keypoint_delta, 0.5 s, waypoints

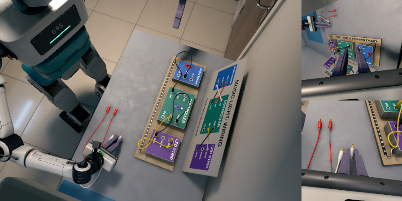R -127 1054 209, 37 72 59, 85 0 -53, 10. L 121 825 648, -21 74 -63, 20 67 72, 23. Camera 1071, 2 94 35, 100 -2 0

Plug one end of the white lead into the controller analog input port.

R537384586529528442515511465 L500500500
